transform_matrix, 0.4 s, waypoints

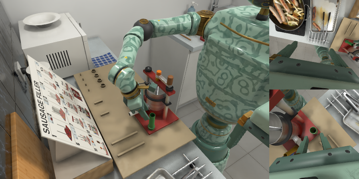R 480 -53 180, -36 21 -91, 48 88 1, 40. L 477 324 412, 0 0 -100, 0 -100 0, 110. Base. Camera 741 336 730, -35 -65 -67, -88 48 -1
right matrix: -0.800 0.475 -0.365 0.480 0.428 0.880 0.207 -0.053 0.420 0.010 -0.908 0.180; gripper: 0.040
left matrix: 1.000 0.001 -0.001 0.477 0.001 -1.000 0.000 0.324 -0.001 0.000 -1.000 0.412; gripper: 0.110
base: 0.000 0.000 0.000

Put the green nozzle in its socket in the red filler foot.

right matrix: -0.801 0.475 -0.366 0.498 0.427 0.880 0.207 -0.063 0.420 0.009 -0.907 0.225
left matrix: 1.000 0.001 0.000 0.477 0.001 -1.000 0.000 0.324 0.000 0.000 -1.000 0.412
